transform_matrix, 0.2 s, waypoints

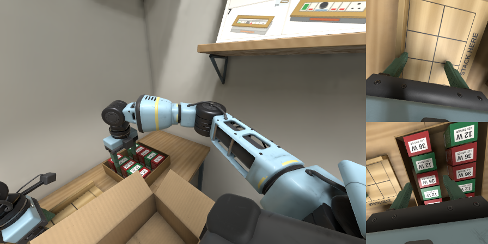R 625 -208 109, 12 1 -99, 18 -98 1, 71. L 598 42 29, 4 -25 -97, -99 -16 0, 84. Base. Camera 182 -69 469, 59 -68 -44, -75 -66 0
right matrix: 0.977 0.176 0.123 0.625 0.176 -0.984 0.009 -0.208 0.123 0.013 -0.992 0.109; gripper: 0.071
left matrix: 0.152 -0.988 0.040 0.598 -0.956 -0.157 -0.248 0.042 0.251 0.000 -0.968 0.029; gripper: 0.084
base: 0.000 0.000 0.000

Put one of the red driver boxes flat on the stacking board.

right matrix: 0.979 0.164 0.125 0.625 0.165 -0.986 0.005 -0.210 0.124 0.016 -0.992 0.085
left matrix: 0.153 -0.987 0.040 0.611 -0.956 -0.158 -0.247 0.046 0.250 0.000 -0.968 0.029
